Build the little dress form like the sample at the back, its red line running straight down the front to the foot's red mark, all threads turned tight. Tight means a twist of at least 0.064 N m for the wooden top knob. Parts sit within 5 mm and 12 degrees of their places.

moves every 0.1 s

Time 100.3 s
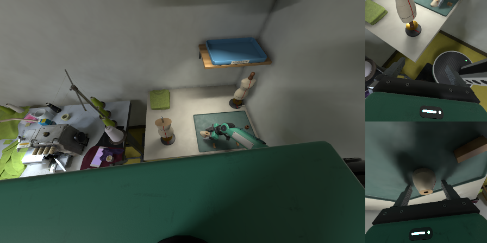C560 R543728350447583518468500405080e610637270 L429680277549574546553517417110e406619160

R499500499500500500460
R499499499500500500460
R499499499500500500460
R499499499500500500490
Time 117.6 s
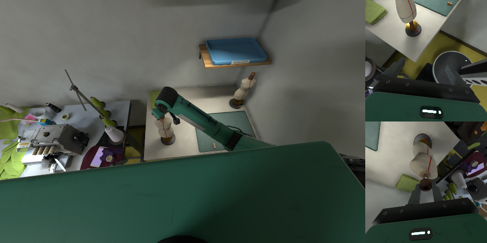C560 R469647343471593523435499424029e559638301 L430680277549574546553517417110e407619160

R499506499
R499506499
R499506499
R499506498
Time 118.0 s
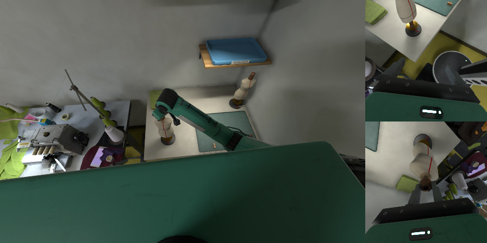C560 R469650343471593523435499424029e559639300 L430680277549574546553517417110e407619160

R499506498
R499506499
R499506499
R499506499
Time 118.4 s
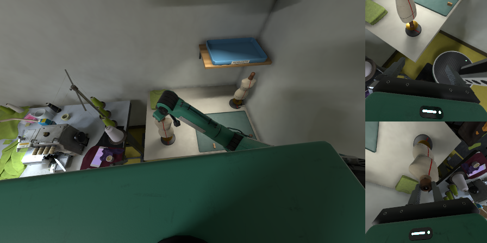C560 R469652343471593523435499424029e560639299 L430680277549574546553517417110e407619160

R499504499
hold
hold
R498503498501500499500
R498506498
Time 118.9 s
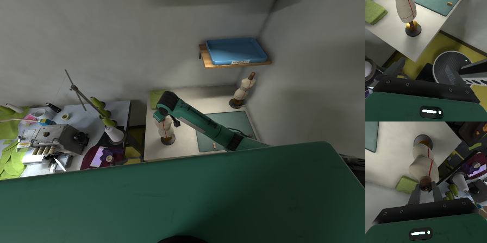C560 R469653343472593523435499424029e560639299 L430680277549574546553517417110e407619160

R498507498
R499505499
R499503499
hold
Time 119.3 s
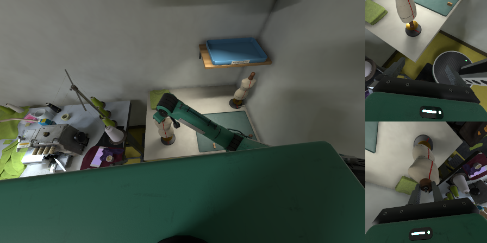C560 R469655343472593524435500424029e561640298 L430680277549574546553517417110e407619160

hold
R499501499500500500520
R499500499
R499499499
R499499498
